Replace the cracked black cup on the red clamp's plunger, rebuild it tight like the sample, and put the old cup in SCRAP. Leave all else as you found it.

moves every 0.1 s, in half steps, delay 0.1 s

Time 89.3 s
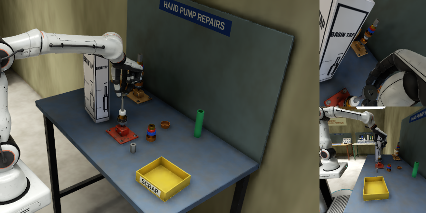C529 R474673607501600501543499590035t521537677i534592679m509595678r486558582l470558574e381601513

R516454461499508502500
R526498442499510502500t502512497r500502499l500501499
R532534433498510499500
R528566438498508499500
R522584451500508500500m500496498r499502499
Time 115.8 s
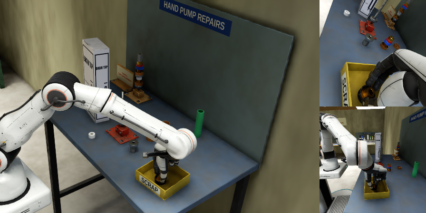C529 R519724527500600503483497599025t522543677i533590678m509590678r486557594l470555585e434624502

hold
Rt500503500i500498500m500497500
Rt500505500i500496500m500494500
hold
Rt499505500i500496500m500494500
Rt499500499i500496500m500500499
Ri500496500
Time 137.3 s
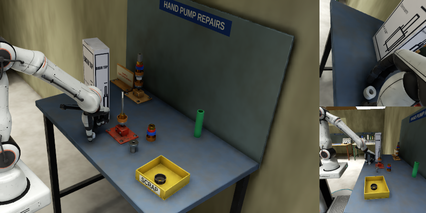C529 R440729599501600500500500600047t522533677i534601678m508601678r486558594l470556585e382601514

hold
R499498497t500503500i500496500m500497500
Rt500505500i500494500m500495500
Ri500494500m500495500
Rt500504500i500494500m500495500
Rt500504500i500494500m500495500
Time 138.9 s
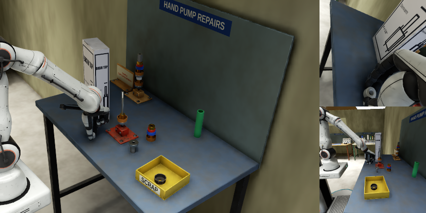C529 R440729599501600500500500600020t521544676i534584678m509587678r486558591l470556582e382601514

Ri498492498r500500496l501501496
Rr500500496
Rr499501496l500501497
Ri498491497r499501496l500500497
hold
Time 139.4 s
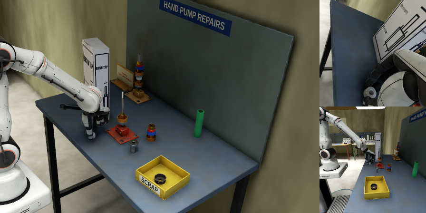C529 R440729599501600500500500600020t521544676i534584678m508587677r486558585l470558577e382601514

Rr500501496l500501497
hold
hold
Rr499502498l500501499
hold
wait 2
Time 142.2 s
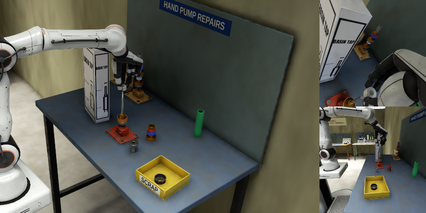C529 R474668607500600500535501594020t520544676i533584678m508587678r486561579l469559572e383601514

hold
R499500497501500498500
hold
R497502501
R497510503
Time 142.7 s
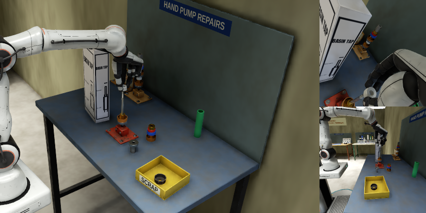C529 R474669607501600500535500594020t520544676i533584678m508587678r486561579l469559572e383601514

R497516501
R498518499
R498514499
hold
hold
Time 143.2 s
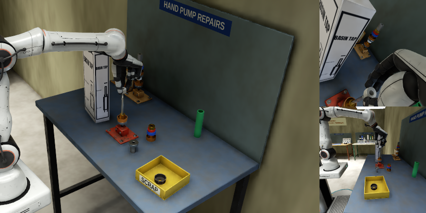C529 R474672607501600500535500594020t520544676i533584678m508587678r486561579l469559572e383601514

hold
R499520497
R499544497
R499560497
R501560498
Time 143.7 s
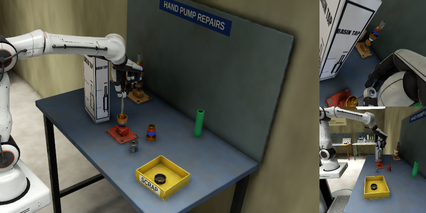C529 R474679607501600500535500594020t520544676i533583678m508587678r486561579l469559572e383601514

R499558497
R499558497
R498558499
R498554499
R499540497
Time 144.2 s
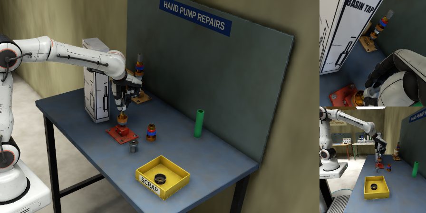C529 R474695607500600500535500594020t520544676i533583678m508587678r486561579l469560572e386602516

R499526497
R499510497
hold
hold
Rt501507498i499496499m500497499
Rt500501500i500499500m500499500
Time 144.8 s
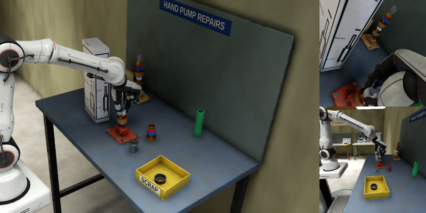C529 R474700607501600500535500594020t520544676i533583678m508587678r486561579l469559572e388602517

Rt500499500i500501500m500501500
Rt500499500i500502500m500502500
Rt500498500i500502500m500503500
Rt500498500i500503500m500503500
Rt501492500i500512500m500508500r500498505l501497503
Rt501488500i500516500m500513500l500498504
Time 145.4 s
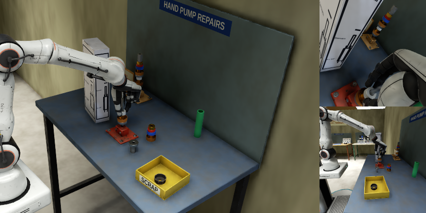C529 R474700607501600500535500594026t520541677i534586678m508590678r486561579l469559572e387602517

Rt501486500i500518500m500515500r500498510l501497508
Rt500491500r500499507l500500505
Rt500496500r500500505l501499503
Rr500500503l501500502
Rr500500503l501500502
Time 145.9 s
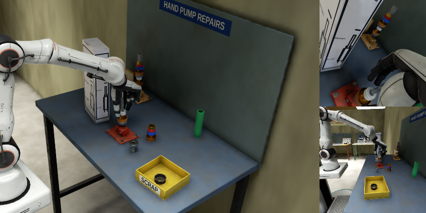C529 R474700607501600500535500594059t521526677i534607678m509607678r486558590l469556580e388602517

Rl501500502
R498486499500502500500r500499502l500500502
R500462500500506500500r500499502l500500502
R501434498500508500500l500499502
R499414497500508500500l501499501
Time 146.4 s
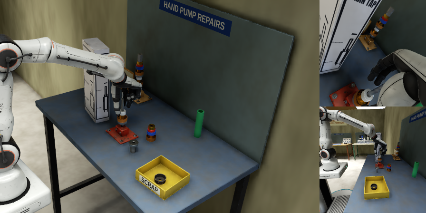C529 R474695607501600500538500593060t521526677i534607678m509607678r486557594l469556584e386602517

R498404499500508500500
R498402499500508500500
R499410497500508500500
R502420496500508500500
R507446484500508500500
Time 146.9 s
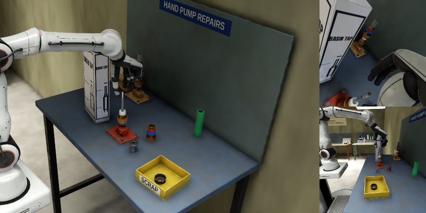C529 R474671607501600501545499589060t521526677i534607678m509607678r486557594l470555584e381601513

R519480458499508502500
R530510434499508502500
R536532426500508500500
R534548425500508500500
R531560433498508499500
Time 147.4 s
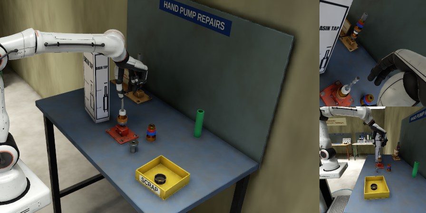C529 R481670593501600501552499586060t521526677i534607678m509607678r486557594l470555584e378601510

R526570442498508499500
R521578454498508499500
R517586464498508499500
R513590471498508499500
R508590477499510497500
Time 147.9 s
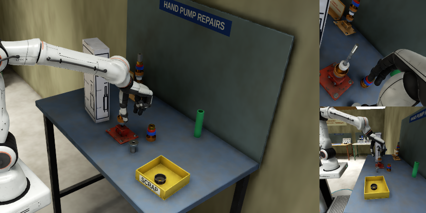C529 R487692580500600500558500582060t521526677i534607678m509607678r486557594l470555584e380601510

R507590479501510498500
R506580481500508500500
R507564484498508499500
R502540490499506497500
R500516496
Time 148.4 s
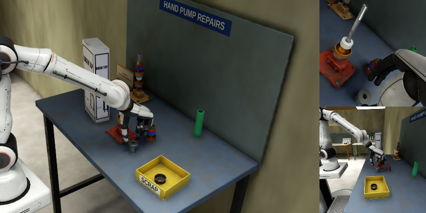C529 R489713575500600500564500577060t521526677i534607678m508607678r486557594l470555584e386601512

hold
hold
hold
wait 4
R498512499
R498526499
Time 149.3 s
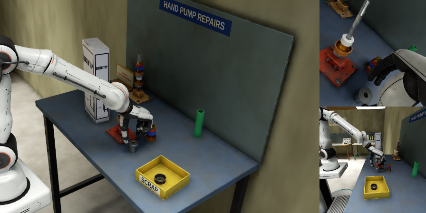C529 R489714575501600500565499576060t521526677i534607678m509607678r486557594l470555584e386601512

R498532499
R501528498
R499516497
R499504497500502500500
R498498499
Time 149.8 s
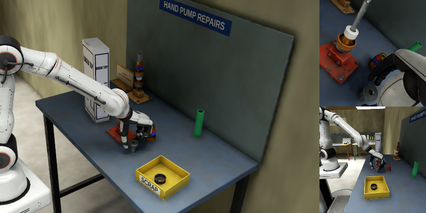C529 R489721575501600500565500576060t521526677i534607678m509607678r486557594l470555584e390602514

hold
Rt500503500i500496500m500497500
Rt500505500i500494500m500495500
Rt500505500i500494500
Rt500505500i500494500m500495500
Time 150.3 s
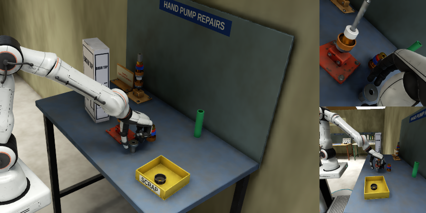C529 R489720575501600500565500576054t521528677i534604678m508604678r486557594l470555584e389602514

Rt500504500i500494500m500495500
Rt500504500i500494500m500495500
Rt500505500i500493500m501495500
Rt500505500i500493500m501495500
Rt500505500i500493500m500495500
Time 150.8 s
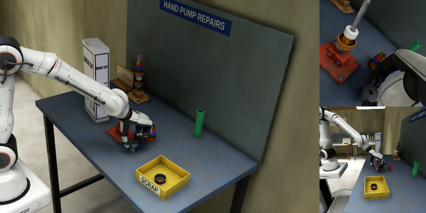C529 R489720575501600500565500576040t521535677i534594679m509597678r486557594l470555584e389602514

Rt500501500i500498500m500499500
Rt501506499i499497499m500498499r500500498l500500499
Rt501511497i499496498m500497498r500500496l501501497
Rt501513497i499494498m500495498r500500496l501501496
R500494500r500500496l501501496
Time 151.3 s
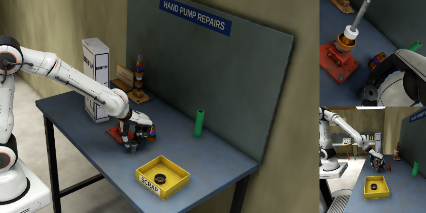C529 R489720575501600500565500576035t521537677i534592678m509594678r486557592l470556582e389602514

R500486500t501512497i499492498m499494498r500500496l501501496
R498468499500494500500r500500496
R498448499500490500500r500501496l500501497
R498420505500488500500r500501496l500501497
R495404511502488501500
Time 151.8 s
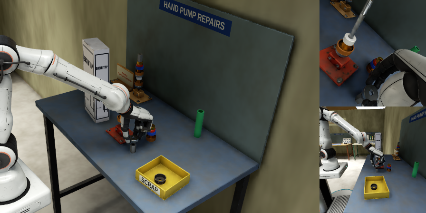C529 R489712575501600500562500579034t521537676i534591678m509594678r486557586l470557577e387602513

R492396514500488500500r500501496l500501497
R491398516500488500500
R492398518499488502500
R492396518499488502500r499502498l500501498
R491398520502490501500
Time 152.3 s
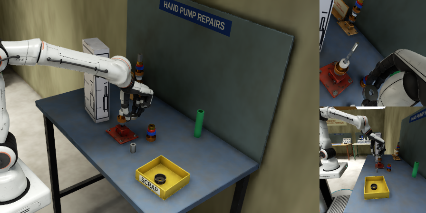C529 R487685579501600500552500585034t521537676i534591678m508594678r486558581l469559573e380601510

R486404526502488501500
R477430547499488502500r500502499
R467456568499488502500
R460486583499488502500
R459504585502488501500
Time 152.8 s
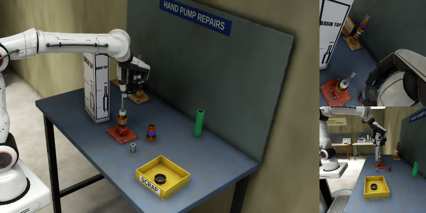C529 R481667592501600500543500590034t521537676i534591678m508594678r486561579l469560572e380601511

R463514571502488501500
R472516551503490499500
R486510526503494499500
hold
hold
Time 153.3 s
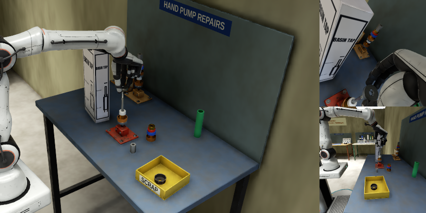C529 R474670607501600499535500594034t521537676i534591678m508594678r486561579l469560572e383601514

hold
R499498497502500501500
hold
R498502499
R498510499
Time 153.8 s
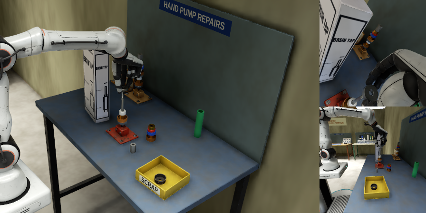C529 R474670607501600500535499594034t521537676i534591678m508594678r486561579l469560572e383601514

R496516498
R498518499
R498512499
R499506497
hold
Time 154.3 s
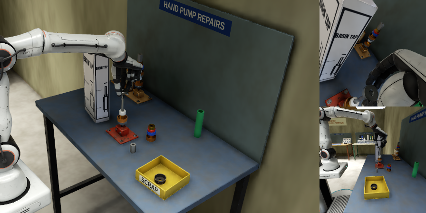C529 R474674607501600500535499594034t521537676i534591678m508594678r486561579l469560572e383601514

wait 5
R499498497
hold
hold
R499522497
R499548497
R499564497
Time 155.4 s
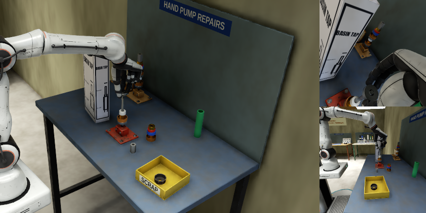C529 R474677607501600501535499594034t521537676i534591678m508594678r486561579l469560572e383601514

R499564497
R499564497
R499560497
R499548497
R499530497
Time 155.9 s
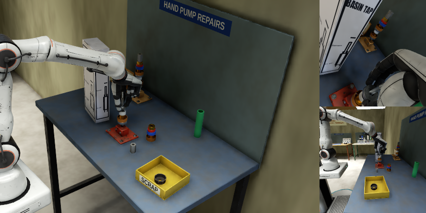C529 R474695607500600500535500594034t521537676i534591678m508594678r486561579l469560572e386602516

R497512497
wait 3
Rt500506499i499496499m500497499
Rt501500500i500499500m500499500
Rt500499500i500501500m500501500
Rt500498500i500502500m500502500
Rt500498500i500502500m500502500
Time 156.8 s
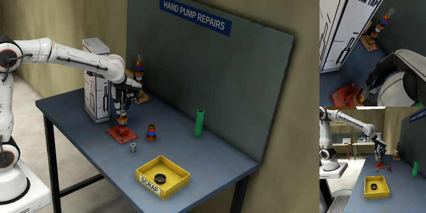C529 R474697607501600501535499594037t521536676i534593679m509595678r486561579l469560572e386602517

Rt500497500i500503500m500503500
Rt500492500i500511500m500509500r500498505l501498505
Rt500487500i500516499m500513500l500498504
Ri500514499m500512500r500497510l501497508
Rr500499506l500499504
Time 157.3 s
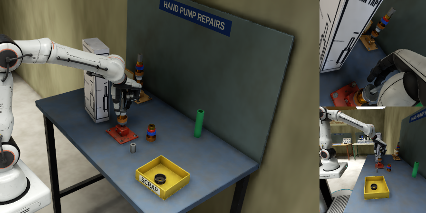C529 R474698607501600501535499594060t521526676i534606678m509607678r486559584l469558576e386602517

Rr500500505
Rr500500503l500500502
Rr500500503l501500502
Rl501500502
R500482500r500499502l501500502
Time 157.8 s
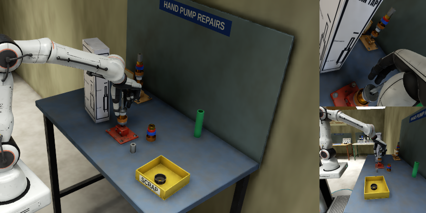C529 R474698607501600501535499594069t521521676i534611678m509611678r486558592l469556581e386602517

R500454500l500500502
R499424497l500500502
R499404497r500500501l500499502
R501398498
R501400498
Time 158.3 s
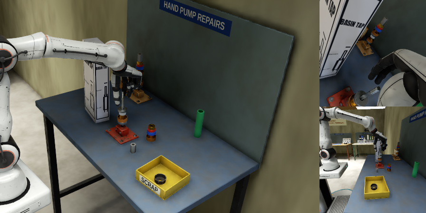C529 R474680607501600501535499594069t521521676i534611678m509612678r486557594l469556584e383601514

R505426498
R515460496
R529506494
R546544490
R558570489
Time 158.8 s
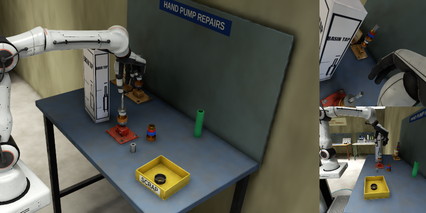C529 R478670606501600500535499594069t521521676i534611678m509612678r486557594l469555585e384601515

R563580487
R566582486
R566584486
R566582486
R566582486
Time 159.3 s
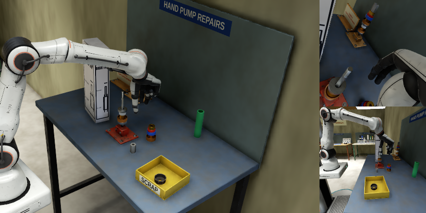C529 R496692603500600500535500594069t521521676i534611678m509612678r486557594l469555585e399605521

R559572487
R546558490
R529536494
R512516497
hold
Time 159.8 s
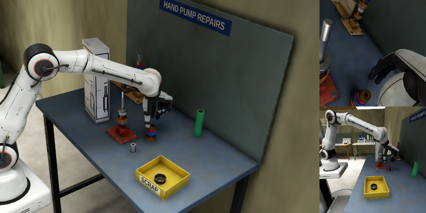C529 R509708600500600500535500594069t521521676i534611678m509612678r486557594l469555585e412611526

hold
hold
hold
R499518497
R499538497
R499552497
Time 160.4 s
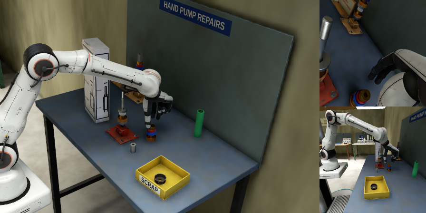C529 R509709600501600500535499594069t521521676i534611678m509612678r486557594l469555585e413612526

R498552499
R498552499
R498552499
R498546499
R499540497
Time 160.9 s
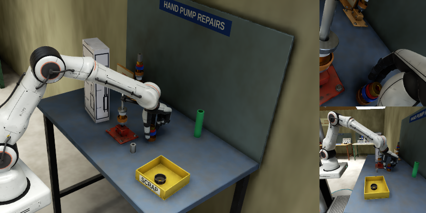C529 R509723600500600500535500594069t521521676i534611678m509612678r486557594l469555585e417615528

R499522497
hold
R496498498
hold
Rt501503500i500498500m500497500
